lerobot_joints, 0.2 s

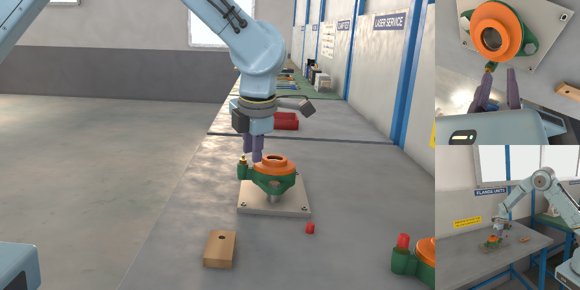R joints 45 34 -23 101 20 54 138, 347 -453 94, 23 -1 -97, -85 -49 -20, 27. Torso joints 514. Camera -343 -457 313, 95 11 -28, 12 -99 2
{"j1.pos": 45.2, "j2.pos": 33.5, "j3.pos": -23.4, "j4.pos": 100.8, "j5.pos": 20.4, "j6.pos": 54.2, "j7.pos": 138.3, "grip.pos": 38, "t1.pos": 514.2}

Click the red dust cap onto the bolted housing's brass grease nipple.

{"j1.pos": 57.8, "j2.pos": 32.1, "j3.pos": -14.5, "j4.pos": 104.0, "j5.pos": 31.6, "j6.pos": 50.4, "j7.pos": 119.4, "grip.pos": 38, "t1.pos": 514.1}
